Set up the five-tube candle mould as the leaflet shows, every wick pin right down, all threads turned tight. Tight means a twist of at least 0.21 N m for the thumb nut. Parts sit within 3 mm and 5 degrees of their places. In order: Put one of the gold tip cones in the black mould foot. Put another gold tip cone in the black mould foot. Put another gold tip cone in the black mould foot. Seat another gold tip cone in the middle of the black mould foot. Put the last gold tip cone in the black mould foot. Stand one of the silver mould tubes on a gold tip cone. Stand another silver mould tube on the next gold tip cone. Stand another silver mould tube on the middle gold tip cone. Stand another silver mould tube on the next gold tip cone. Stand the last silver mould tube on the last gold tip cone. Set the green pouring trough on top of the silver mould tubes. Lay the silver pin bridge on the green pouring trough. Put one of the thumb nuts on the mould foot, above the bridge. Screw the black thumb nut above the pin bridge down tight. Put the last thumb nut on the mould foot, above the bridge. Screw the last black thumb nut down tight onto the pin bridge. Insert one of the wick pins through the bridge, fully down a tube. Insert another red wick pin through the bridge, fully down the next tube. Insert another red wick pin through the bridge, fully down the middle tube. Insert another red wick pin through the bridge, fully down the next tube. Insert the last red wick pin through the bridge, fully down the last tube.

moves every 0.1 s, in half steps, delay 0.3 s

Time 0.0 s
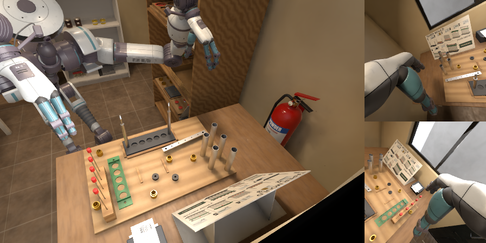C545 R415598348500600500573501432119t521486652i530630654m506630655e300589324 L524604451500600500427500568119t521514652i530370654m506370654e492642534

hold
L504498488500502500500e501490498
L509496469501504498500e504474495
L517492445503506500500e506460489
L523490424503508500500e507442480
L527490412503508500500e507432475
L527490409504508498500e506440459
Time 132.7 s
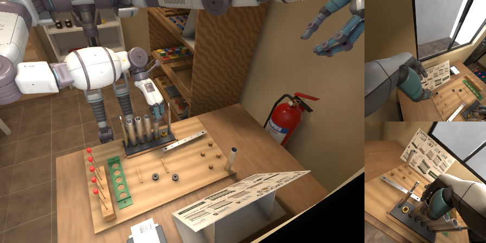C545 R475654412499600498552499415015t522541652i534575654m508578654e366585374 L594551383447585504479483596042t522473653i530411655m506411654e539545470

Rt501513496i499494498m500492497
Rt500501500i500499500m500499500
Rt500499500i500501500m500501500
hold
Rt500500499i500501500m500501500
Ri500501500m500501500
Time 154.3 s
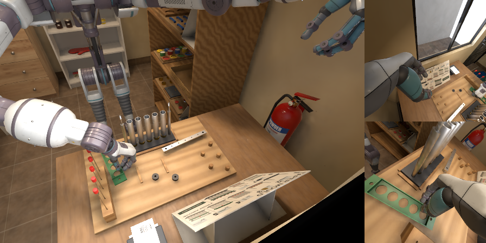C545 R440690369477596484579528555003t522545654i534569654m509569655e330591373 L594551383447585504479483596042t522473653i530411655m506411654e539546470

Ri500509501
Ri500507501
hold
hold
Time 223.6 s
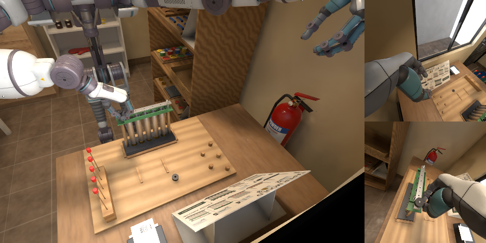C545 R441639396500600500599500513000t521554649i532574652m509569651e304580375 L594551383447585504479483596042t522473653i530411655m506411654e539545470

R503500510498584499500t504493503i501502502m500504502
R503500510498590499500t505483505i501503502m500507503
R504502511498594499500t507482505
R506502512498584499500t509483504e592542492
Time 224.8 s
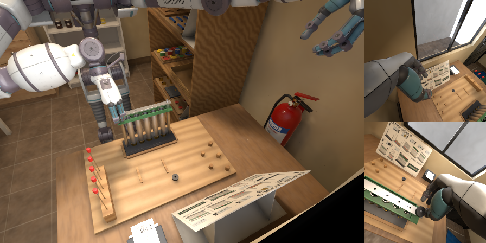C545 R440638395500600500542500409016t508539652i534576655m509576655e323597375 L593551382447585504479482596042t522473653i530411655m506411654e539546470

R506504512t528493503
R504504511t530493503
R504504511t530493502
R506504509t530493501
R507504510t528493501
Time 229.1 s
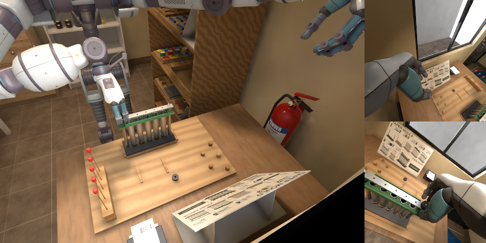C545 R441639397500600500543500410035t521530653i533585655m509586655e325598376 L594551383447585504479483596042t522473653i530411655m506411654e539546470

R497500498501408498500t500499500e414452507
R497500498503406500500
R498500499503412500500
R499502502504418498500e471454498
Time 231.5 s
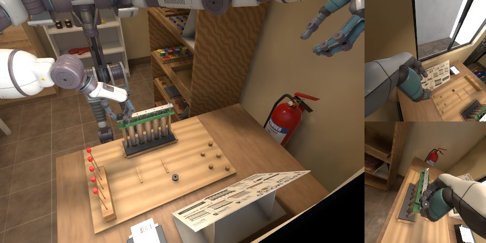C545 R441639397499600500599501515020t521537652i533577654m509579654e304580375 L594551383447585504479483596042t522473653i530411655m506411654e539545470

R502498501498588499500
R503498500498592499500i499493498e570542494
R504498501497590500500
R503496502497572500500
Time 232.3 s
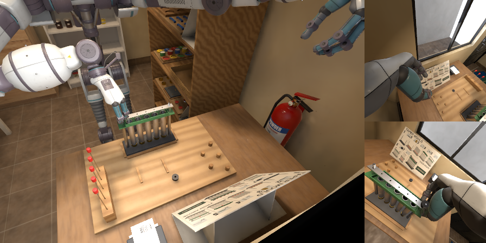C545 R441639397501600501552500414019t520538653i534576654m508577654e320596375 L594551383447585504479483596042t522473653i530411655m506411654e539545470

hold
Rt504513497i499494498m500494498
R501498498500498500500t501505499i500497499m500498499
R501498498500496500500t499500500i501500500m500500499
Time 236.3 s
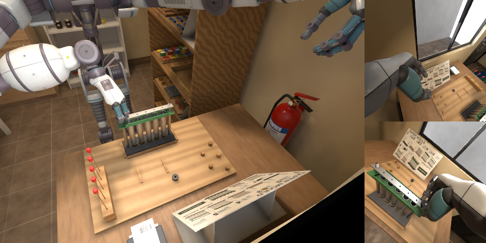C545 R441639397501600502554501416019t521537652i533577654m509577654e319595375 L594551383447585504479482596042t522473653i530411655m506411654e539546470

hold
Rm500491497
R502498501499498502500t501507498i500497499m500496498
R502498501500494500500t500501500i500501500m500500499
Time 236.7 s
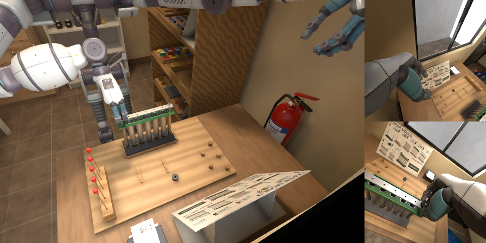C545 R441639397501600500541500409019t520537652i533577654m509577654e325596375 L594551383447585504479483596042t522473653i530411655m506411654e539545470

R502498501500484500500t500499500m500501500
R500498500500470500500i500501500
R500498500500444500500t500499500i500501500m500501500
R500500500502420501500t500499500i500502500m500501500e418458502
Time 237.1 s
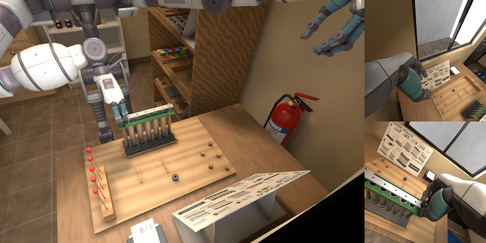C545 R441639397500600500543500409021t520536653i534577654m509578654e324596375 L594551383447585504479483596042t522473653i530411655m506411654e539545470

R498500499502408501500t500497499i500503500m500503499
R497500498501406498500
R497500498501412498500t500498500m500502500
R497500498503418500500i500502500m500503500e471448495
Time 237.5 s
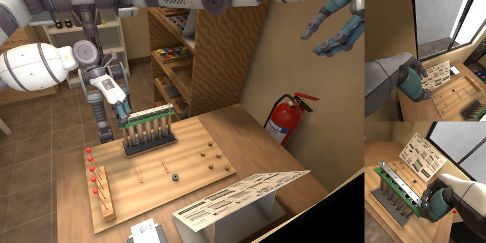C545 R441639397499600500573501432024t521534653i533579654m509580655e314590375 L594551383447585504479483596042t522473653i530411655m506411654e539545470

R500500497503424500500i500502501e490444490
R501500496504428498500i500503501
R500500497503430500500
R498502499504430501500
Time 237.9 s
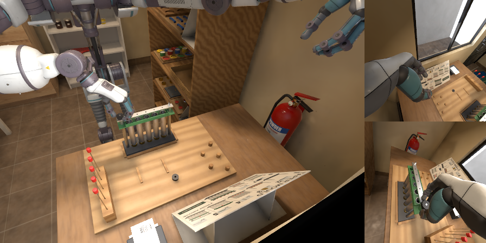C545 R441639397499600498600501490030t520531652i533581654m509582654e304581375 L594551383447585504479483596042t522473653i530411655m506411654e539545470

R500502500503426502500e542518492
R500500500502432501500t501502501i500497500m501498501
R502500501502446501500t501504501i500495500m501496501
R500500500500464503500t501504500
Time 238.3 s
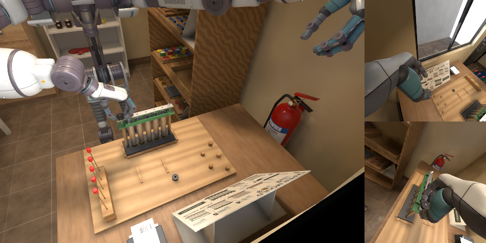C545 R441639397500600499591500541032t520531653i533584655m509584654e307576373 L594551383447585504479483596042t522473653i530411655m506411654e539546470

R499502502500486503500t500505500i500495500m500494500
R498502499500506503500t500503499i500499500m499499499
R499500502502520501500t500508498i500498499m499498498
R500500500502536501500t501514496i499496498m499495497
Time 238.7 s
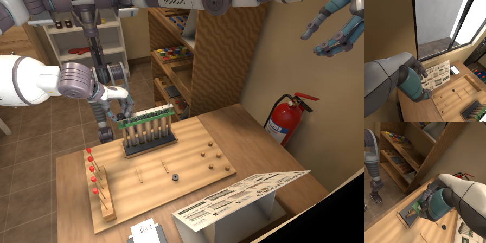C545 R441639397501600499568500574027t521533654i533580655m509581655e315579372 L594551383447585504479482596042t522473653i530411655m506411654e539546470

R500500500500556500500t502518495i499494498m500493497
R502500501498570499500
R502498501500574497500i499494499m500493498
R502500501500572497500e469510511
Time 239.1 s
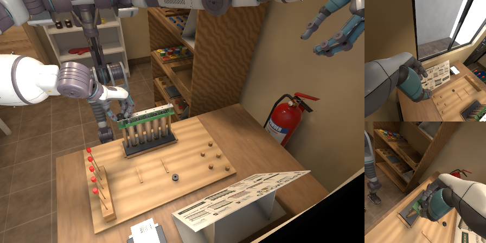C545 R441639397500600500577500564022t520536653i533577654m509579653e312579373 L594551383447585504479483596042t522473653i530411655m506411654e539545470

R500500500500572497500t503517496i499494498
R502500501498574499500i499494498m499492498
R502500501498576499500
R503498500498580499500
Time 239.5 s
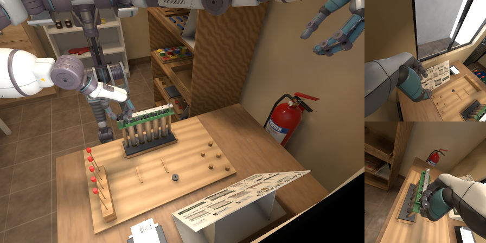C545 R441639397499600500599501517020t520537653i533576654m509578654e305578375 L594551383447585504479483596042t522473653i530411655m506411654e539545470

R503498500498586499500e545538497
R503498500498590499500
R503498500497592500500
R503498500499578502500e587536491
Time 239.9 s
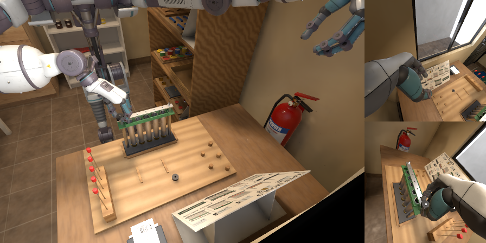C545 R441639397500600501593500462020t521537653i533577654m508578654e305585376 L594551383447585504479483596042t522473653i530411655m506411654e539545470

R503498500498556503500
R502498501498530503500
R502498501498512503500
R500498500
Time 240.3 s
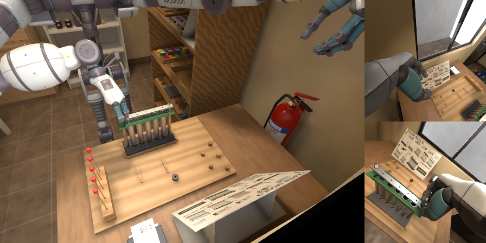C545 R441639397502600501553500415020t521537653i533577654m508578654e319594375 L594551383447585504479483596042t522473653i530411655m506411654e539545470

hold
Rt503515496m500493497
R501498498500498500500t501507498i500497499m500497498
R501498498500496500500t499500500i500501500m500501500
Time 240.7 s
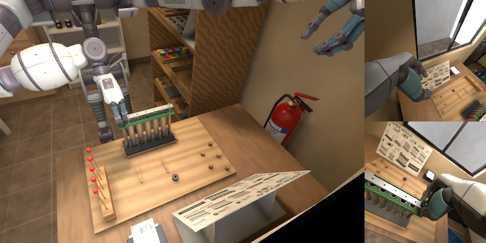C545 R441639397501600500540500409020t521537653i533577654m508578654e325596374 L594551383447585504479483596042t522473653i530411655m506411654e539546470

R500498500500488500500t500499500
R500498500500476500500i500501500
R500500500500450500500i500501500m500501500e446472501
R498502499502424501500t500499500i500502500m500502500
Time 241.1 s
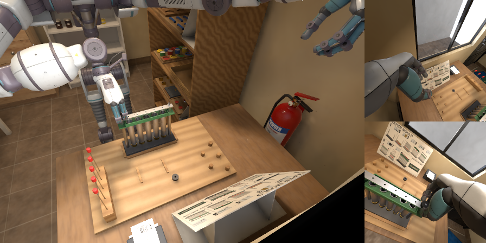C545 R441639397500600500542500409022t520536653i534577654m508579654e325595374 L594551383447585504479483596042t522473653i530411655m506411654e539546470

R497500498502412501500t500496499i500505500m500505500
R495500496501410498500i500505500e426454508
R497502498501412498500t500498500m501503500
R498500499503418500500i500502501
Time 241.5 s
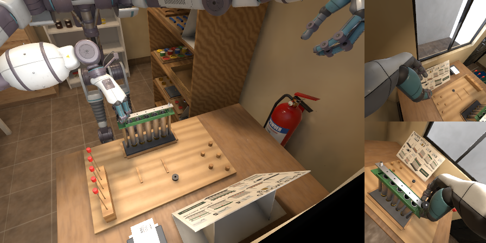C545 R442639397499600500570500429025t521534653i533579654m508580654e315590375 L594551383447585504479483596042t522473653i530411655m506411654e539546470

R500502500503422500500e485450493
R500502497503426500500i500501500
R500502497503428500500
R498502499504430501500t501500500
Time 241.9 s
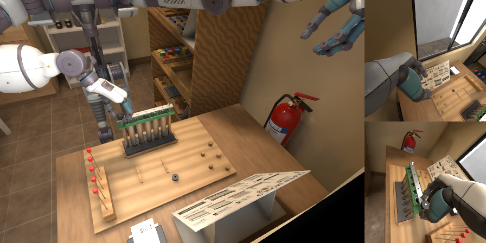C545 R441639397499600499599501484033t521531653i533584654m509584655e305581375 L594551383447585504479483596042t522473653i530411655m506411654e539545470

R500500500503428502500i501501500e535522494
R500500500502428501500t501502500i501500500m500498500e544554498
R502502501502440501500t500505500i500496500m500495500
R499504502503456502500t500505500m500495500
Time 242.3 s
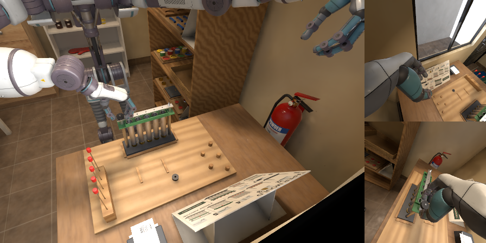C545 R441639397500600499593500536033t521531653i533584654m509584655e307575373 L594551383447585504479482596042t522473653i530411655m506411654e539546470

Rt500505500i500496500m500495500
R500500500500496503500t500499500i500496500m500496500
R499500502500514500500i500496500
R499500502500530500500t500502499i500501500m500500499
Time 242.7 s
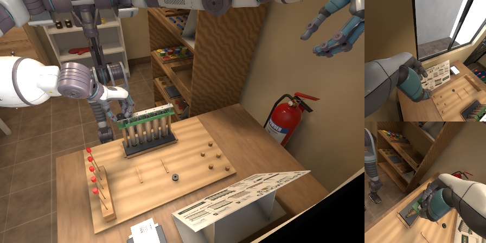C545 R441639397501600500569500572026t522534653i534582654m509580654e314583373 L594551383447585504479482596042t522473653i530411655m506411654e539546470

R500502500500550500500t500509498i499499499m500498498
R498500499500568500500t501515497i499496499m499494498
R499498502501576498500t503519495i499493498m499491497
R500498500500574497500e463510515
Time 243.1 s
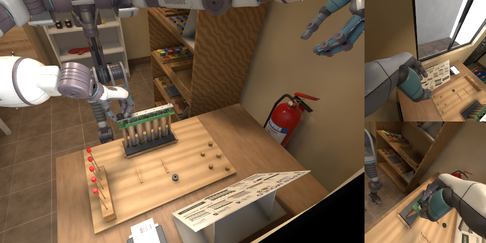C545 R441639397500600500575500566024t521534653i534578654m509578655e313582373 L594551383447585504479483596042t522473653i530411655m506411654e539546470

R502500497497574498500t505518495i497493498m500489496
R504500495497576498500t507517496m500490497
R504500495498576499500i498497499m500487495
R502500497500580497500t501516496
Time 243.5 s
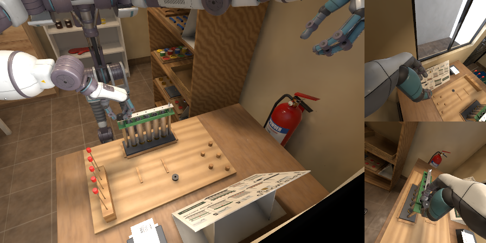C545 R440639398499600501598501522020t518537653i536577654m508579654e305582375 L594551383447585504479483596042t522473653i530411655m506411654e539545470

R502500497498584499500
R502498497498590499500t498516495i498495498m500490496e562540495
R502498497497592500500
R501498498497584500500
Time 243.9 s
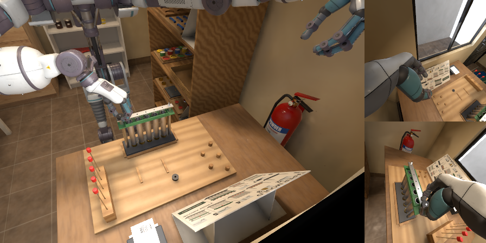C545 R441639397500600501594501467018t525538653i534576654m508578654e305588377 L594551383447585504479483596042t522473653i530411655m506411654e539545470

R501498498497562500500e574526496
R500498497498538503500
R498498499498516503500
hold
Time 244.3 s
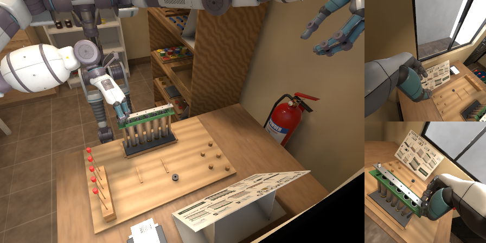C545 R441639397501600501556500417019t524538653i533576653m509578654e319598376 L594551383447585504479483596042t522473653i530411655m506411654e539546470

R498498499499500502500t498517495
hold
Rt499509498i500497500m500494498
R497498498502496501500t500501500i500499500m500499500
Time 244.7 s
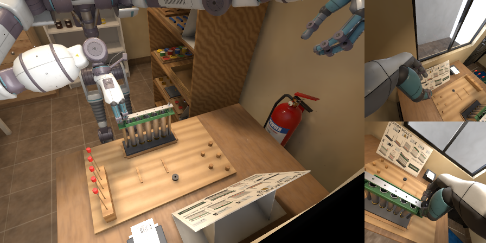C545 R441639397501600500541500409019t523538653i533576653m509578655e325600376 L594551383447585504479483596042t522473653i530411655m506411654e539546470

R497500498502488501500t501500500i500501500m500501500
R498500499499478502500t500500499
R498500499499458502500t499500499i500501499m500501499
R497502500502430501500t499500500i500501500m500502500e425464503
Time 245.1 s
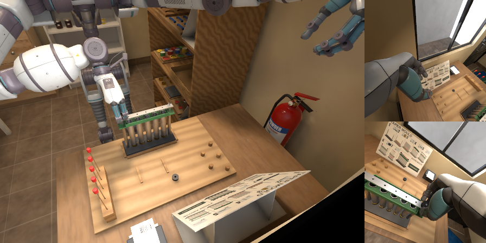C545 R441639397501600500541500409020t523537653i533576654m509578655e325599376 L594551383447585504479483596042t522473653i530411655m506411654e539546470

R496502499502412501500t499497500i500505500m500505500
R496500499500406500500t498497500i500504500m500504500
R497502500503406500500i500502500e438450503
R498500499503412500500i500501501m500502500
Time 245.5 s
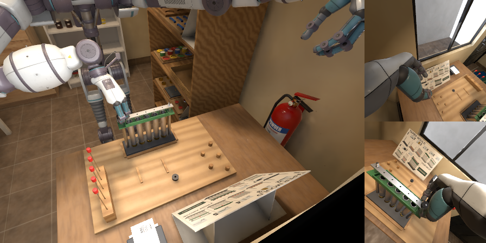C545 R442639397499600500566500425024t524534653i533578653m509580654e317595376 L594551383447585504479483596042t522473653i530411655m506411654e539546470

R501500498504418498500i500502501e478446493
R501500498504424498500t499500500m500501500
R498500499503426500500i500502501
R498502499504426501500
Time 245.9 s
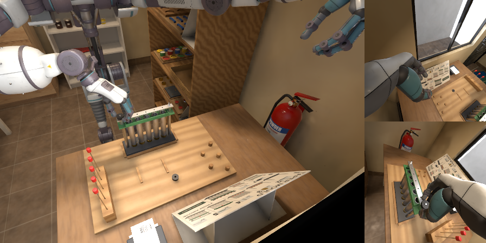C545 R441639397499600498598501481031t522532653i533581654m509584655e305585376 L594551383447585504479483596042t522473653i530411655m506411654e539545470

R500502500504426501500i501501500
R502502501502426501500t500502500i501499500m500498500e546520492
R502502501502436501500t500505500i501495500m500495500
R502500501502452501500i500496500m500495500
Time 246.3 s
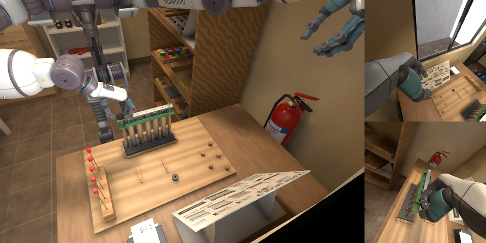C545 R441639397500600499594501535032t522531653i533584655m509585655e306579374 L594551383447585504479483596042t522473653i530411655m506411654e539546470

R502500501502476501500t500504500i500495500m500495500
R502500501502496501500t499500500i500499500m501500500
R500500500502512501500t500504498i499498499m500499499
R500500500500528500500t501511497i499495498m500496498
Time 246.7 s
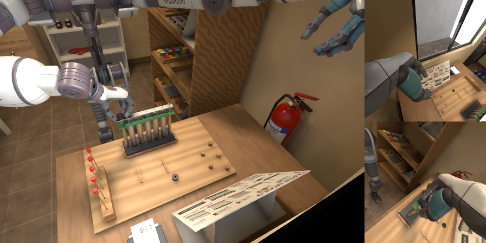C545 R441639397501600499569500572025t522535653i534580655m509580654e314583373 L594551383447585504479483596042t522473653i530411655m506411654e539545470

R500500500500548500500t501518495i499492498m499493497
R500500500501566498500e453484509
R502498501500574497500m500493498
R502498501500574497500t502516496i498493498e463508512
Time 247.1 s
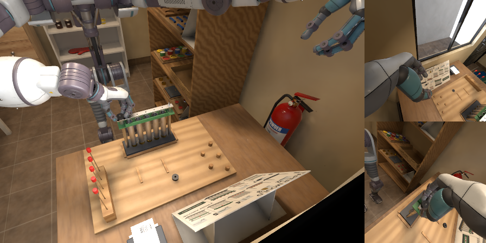C545 R441639397500600500574500567022t521536653i533578654m509579654e313582373 L594551383447585504479483596042t522473653i530411655m506411654e539545470

R504498498500574497500t504514496
R504498495498576499500t507515496i497496498
R505498494498576499500t510516496i497498499
R502500497498580499500t504517496i498495499m499489496
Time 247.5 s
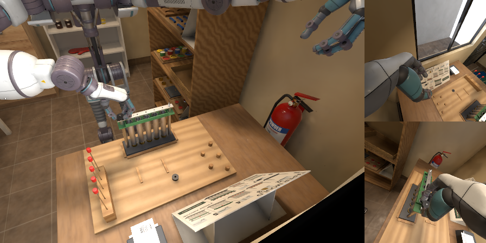C545 R440639397499600500597501523019t518538652i535575654m509579654e305581375 L593551383447585504479483596042t522473653i530411655m506411654e539545470

R501498498498584499500
R503498500498588499500e558542497
R503498500497592500500
R501498498497586500500t499516495
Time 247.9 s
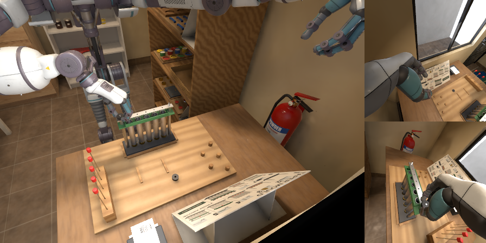C545 R441639397500600501595501468018t524538653i534576654m509578654e305587377 L594551383447585504479483596042t522473653i530411655m506411654e539546470

R501498498499566502500e576528496
R501498498498542503500
hold
hold
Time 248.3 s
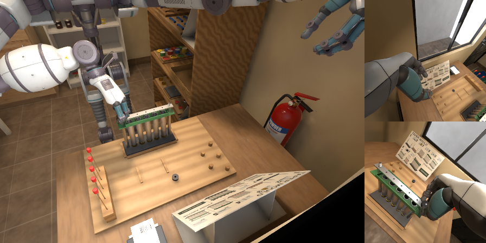C545 R441639397502600501557500418018t524538653i534576654m508578654e318597376 L594551383447585504479483596042t522473653i530411655m506411654e539545470

hold
hold
Rt499510497i499497499m500495498
R498498499500494503500t500502500i500499500m500499500
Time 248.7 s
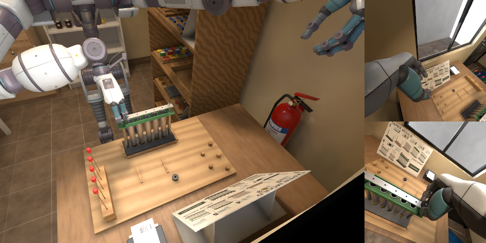C545 R441639397501600500541500409018t523538653i533575654m508578654e325599376 L594551383447585504479483596042t522473653i530411655m506411654e539545470

R498498499500484503500t500499500i500501500m500501500
R498500499500468500500
R498500499500442500500i500501500m500501500
R496502499500418503500t499500500i500502500m500501500e418456502
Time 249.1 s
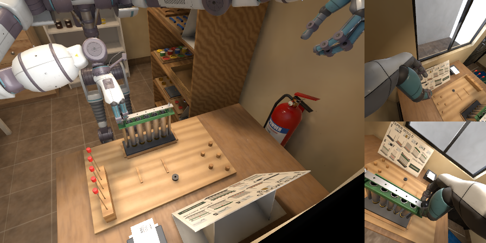C545 R441639397500600500544500410020t523537653i534576654m508578655e325598376 L594551383447585504479483596042t522473653i530411655m506411654e539545470

R496502499500408503500t499497500i500504500m500504500
R497500498503406500500t498495500i500508500m501505500
R497502498503410500500t498495499i500507500
R498502499503416500500t499498500i500506500e471448495
